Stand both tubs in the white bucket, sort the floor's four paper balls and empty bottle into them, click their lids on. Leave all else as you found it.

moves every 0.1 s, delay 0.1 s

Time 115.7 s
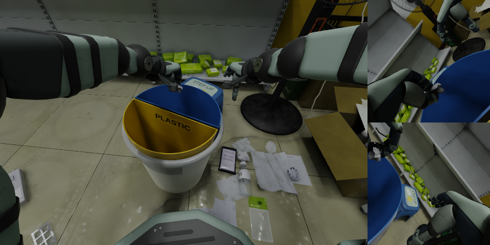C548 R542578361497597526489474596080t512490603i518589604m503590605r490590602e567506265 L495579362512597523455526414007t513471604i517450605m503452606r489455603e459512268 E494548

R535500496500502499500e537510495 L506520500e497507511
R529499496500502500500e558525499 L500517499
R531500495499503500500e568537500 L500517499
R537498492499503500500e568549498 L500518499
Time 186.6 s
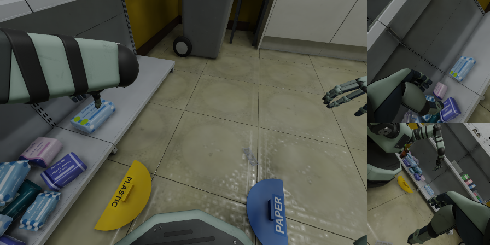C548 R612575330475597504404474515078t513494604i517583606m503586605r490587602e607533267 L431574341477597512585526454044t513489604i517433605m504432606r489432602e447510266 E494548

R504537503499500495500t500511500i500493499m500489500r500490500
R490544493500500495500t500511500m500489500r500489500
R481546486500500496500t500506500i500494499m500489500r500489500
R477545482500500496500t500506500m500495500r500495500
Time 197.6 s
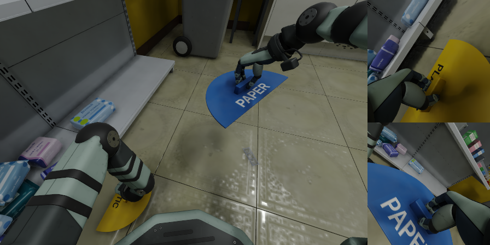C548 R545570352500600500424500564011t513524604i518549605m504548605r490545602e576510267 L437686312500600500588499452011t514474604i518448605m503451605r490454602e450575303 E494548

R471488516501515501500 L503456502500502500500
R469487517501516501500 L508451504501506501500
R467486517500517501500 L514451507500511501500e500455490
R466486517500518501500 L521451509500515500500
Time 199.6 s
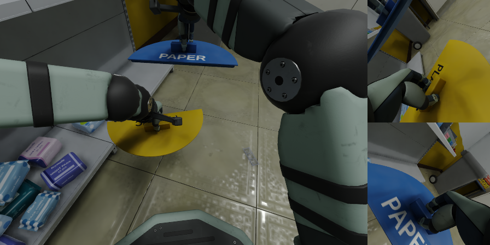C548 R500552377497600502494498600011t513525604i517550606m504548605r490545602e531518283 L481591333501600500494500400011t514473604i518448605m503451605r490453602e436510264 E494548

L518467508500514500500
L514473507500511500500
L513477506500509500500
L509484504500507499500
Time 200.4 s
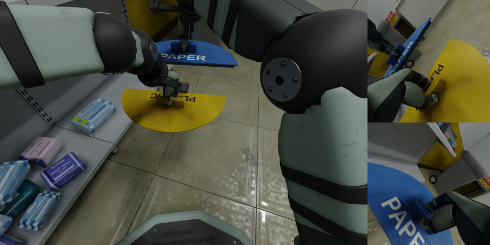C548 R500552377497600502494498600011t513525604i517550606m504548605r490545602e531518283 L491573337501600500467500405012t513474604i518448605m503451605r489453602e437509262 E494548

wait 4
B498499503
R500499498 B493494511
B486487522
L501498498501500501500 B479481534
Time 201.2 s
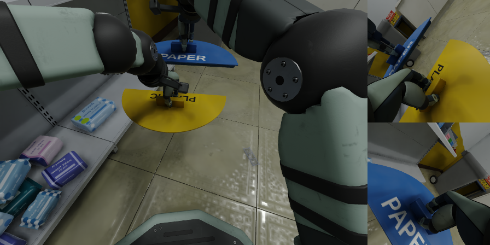C548 R501552377497600502494498600011t513525604i517550606m504548605r490545602e531518283 L492573337501600500468500405012t513474604i518448605m503451605r489453602e437508262 E494548

B473475545
R501499499 B467469555
L501499500 B463464562
B459459569
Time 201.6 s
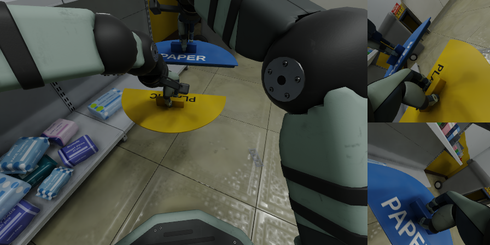C548 R500552377497600502494498600011t513525604i517550606m504548605r490545602e531518283 L492573337500600500468500405012t513474604i518448605m503451605r489453602e437508262 E494548

B456457574
B454455578
B453454580
B454454578
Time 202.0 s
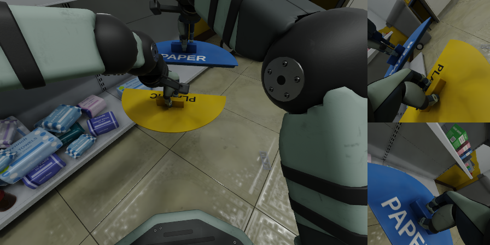C548 R501552377497600502494498600011t513525604i517550606m504548605r490545602e531518283 L492573337500600500468500405012t513474604i518448605m503451605r489453602e437508262 E494548

B456455576
B458458571
B460461567
B465466559
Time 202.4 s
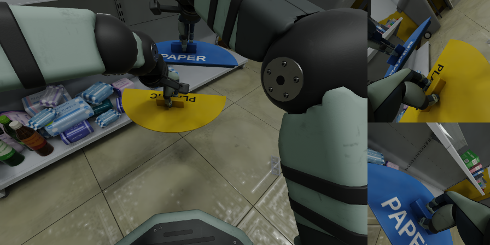C548 R500552377497600502494498600011t513525604i517550606m504548605r490545602e531518283 L491573337500600500468500405012t513474604i518448605m503451605r489453602e437508262 E494548

B470472550
B476478539
B482484529
B490491517
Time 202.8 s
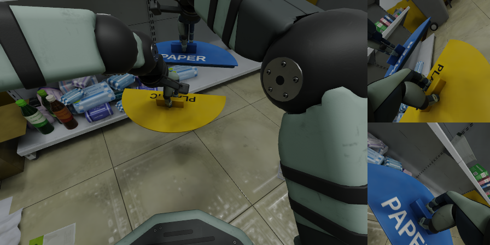C548 R500552377497600502494498600011t513525604i517550606m504548605r490545602e531518284 L491573338500600500468500405012t513474604i518448605m503451605r489453602e437509263 E494548

B496496508
B500500505
B500500508
B500500515
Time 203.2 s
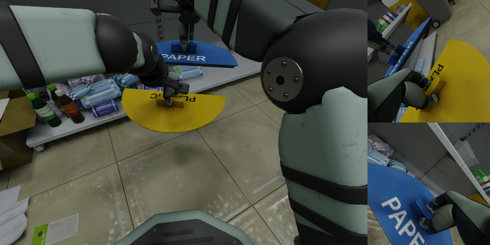C548 R500553377497600502494498600011t513525604i517550606m504548605r490545602e531518283 L491573338500600500468500405012t513474604i518448605m503451605r489453602e437508262 E494548

B500500522
B500500528
B499500534
B499500539
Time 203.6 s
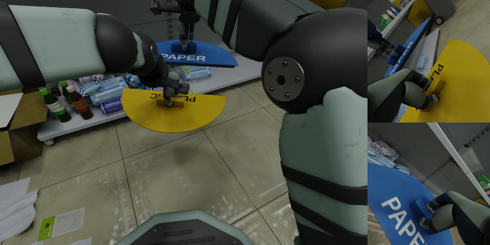C548 R500552377497600502494498600011t513525604i517550606m504548605r490545602e531518283 L492573337500600500468500405012t513474604i518448605m503451605r489453602e437508262 E494548

B500500544
B500499549
B499499555
B499500559
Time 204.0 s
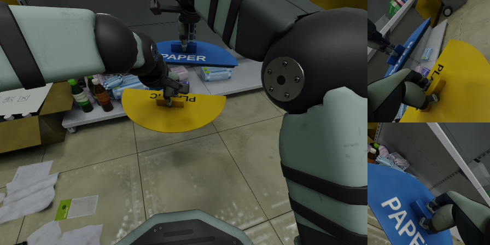C548 R501552377497600502494498600011t513525604i517550606m504548605r490545602e531518283 L492573337500600500468500405012t513474604i518448605m503451605r489453602e437508262 E494548

B499500564
B499499567
B499499571
B500499574
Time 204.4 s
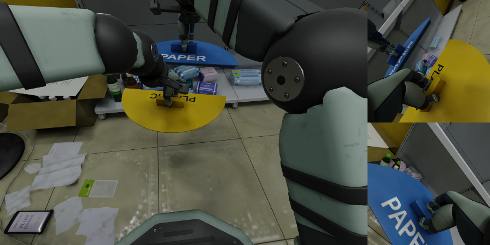C548 R500552377497600502494498600011t513525604i517550606m504548605r490545602e531518283 L491573337500600500468500405012t513474604i518448605m503451605r489453602e437508262 E494548

B500500577
B499500580
B499499582
B499499584
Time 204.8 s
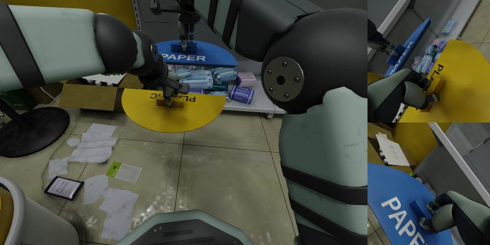C548 R500552377497600502494498600011t513525604i517550606m504548605r490545602e531518283 L491573337500600500468500405012t513474604i518448605m503451605r489453602e437508262 E494548

B499499584
B499500586
B499499587
B499499587
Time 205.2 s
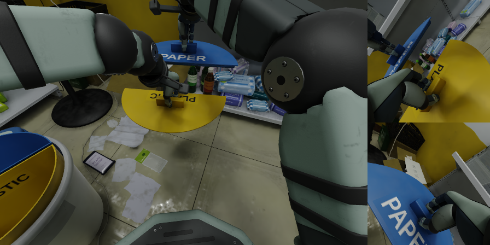C548 R500552377497600502494498600011t513525604i517550606m504548605r490545602e531518283 L491573337500600500468500405012t513474604i518448605m503451605r489453602e437508262 E494548

B499499586
B499500585
B499500583
B499499582
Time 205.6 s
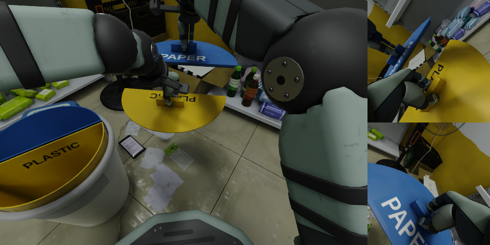C548 R500552377497600502494498600011t513525604i517550606m504548605r490545602e531518283 L491573337500600500468500405012t513474604i518448605m503451605r489453602e437508262 E494548

B499499580
B499499576
B499500575
B499500571
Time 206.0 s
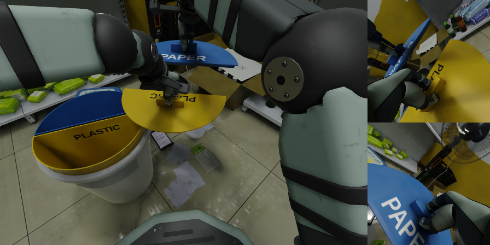C548 R501552377497600502494498600011t513525604i517550606m504548605r490545602e531518283 L492573337500600500468500405012t513474604i518448605m503451605r489453602e437508262 E494548

B499499568
B500499564
B500500558
B500500555
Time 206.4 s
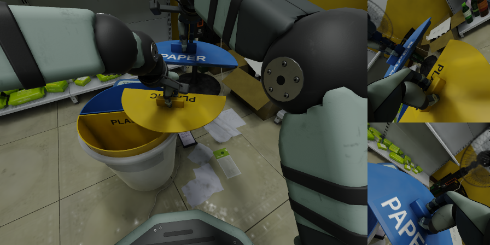C548 R500552377497600502494498600011t513525604i517550606m504548605r490545602e531518283 L491573337500600500468500405012t513474604i518448605m503451605r489453602e437508262 E494548

B499500549
B499499543
B499499539
B500500534
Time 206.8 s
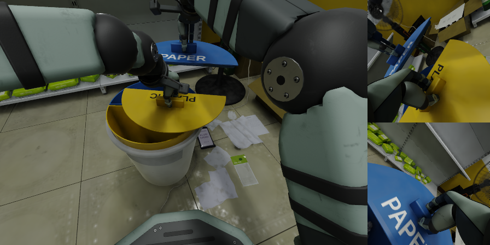C548 R501552377497600502494498600011t513525604i517550606m504548605r490545602e531518283 L492573337500600500468500405012t513474604i518448605m503451605r489453602e437508262 E494548

B500500527
B500500521
B500500515
B500500510
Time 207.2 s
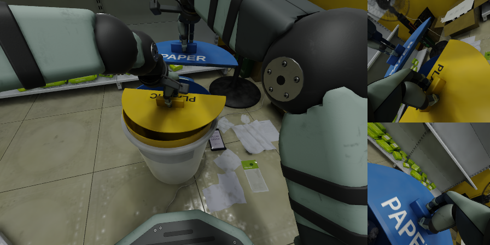C548 R500552377497600502494498600011t513525604i517550606m504548605r490545602e531518283 L491573337500600500468500405012t513474604i518448605m503451605r489453602e437508262 E494548

hold
hold
L500500500
L499508501
